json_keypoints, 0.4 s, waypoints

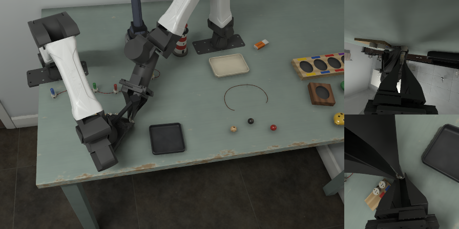R 330 -113 15, -37 48 -79, 83 55 -5, 16. L 323 -106 41, 67 -53 -52, 62 78 0, 9. Camera 873 -215 874, -52 23 -83, 30 95 7
{"right": {"points": [374.0, -171.3, 110.0, 314.6, -123.2, 15.7, 344.8, -103.2, 13.9]}, "left": {"points": [242.2, -42.3, 103.4, 331.5, -94.6, 41.0, 313.6, -117.0, 40.8]}}

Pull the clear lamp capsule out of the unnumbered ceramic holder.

{"right": {"points": [374.0, -171.4, 110.1, 315.5, -122.7, 15.8, 344.0, -103.8, 14.1]}, "left": {"points": [244.6, -47.2, 130.3, 335.5, -105.0, 76.1, 320.4, -124.3, 76.8]}}
